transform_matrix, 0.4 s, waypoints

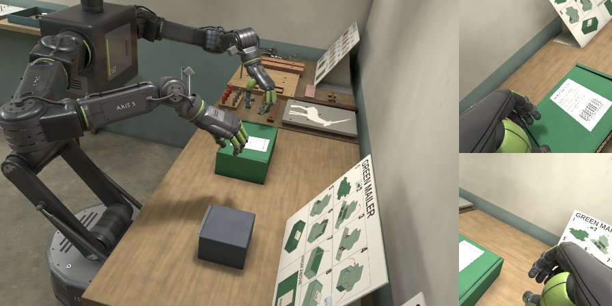R 526 -239 1004, 17 33 -93, 97 8 21, 20, tips 15 29 124, 21 64 125, 4 65 125, -12 65 121, -28 67 109. L 545 64 975, -10 -13 -99, -94 34 5, 40, tips 15 -20 124, 21 -74 126, 4 -75 125, -12 -75 122, -28 -77 109. Base. Camera 666 -1061 1507, -14 83 -54, 97 23 10
right matrix: -0.147 0.975 0.169 0.526 0.939 0.084 0.334 -0.239 0.312 0.208 -0.927 1.004; gripper: 0.020; thumb: 0.015 0.029 0.124; index: 0.021 0.064 0.125; middle: 0.004 0.065 0.125; ring: -0.012 0.065 0.121; little: -0.028 0.067 0.109
left matrix: -0.329 -0.939 -0.100 0.545 -0.931 0.340 -0.131 0.064 0.157 0.050 -0.986 0.975; gripper: 0.040; thumb: 0.015 -0.020 0.124; index: 0.021 -0.074 0.126; middle: 0.004 -0.075 0.125; ring: -0.012 -0.075 0.122; little: -0.028 -0.077 0.109
base: 0.000 0.000 0.000

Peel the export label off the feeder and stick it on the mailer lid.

right matrix: -0.147 0.975 0.169 0.526 0.939 0.083 0.335 -0.240 0.312 0.208 -0.927 1.004; middle: 0.004 0.064 0.125; ring: -0.013 0.065 0.122
left matrix: -0.246 -0.967 -0.074 0.518 -0.939 0.256 -0.229 0.159 0.240 0.013 -0.971 0.995; middle: 0.004 -0.074 0.125; little: -0.027 -0.077 0.109
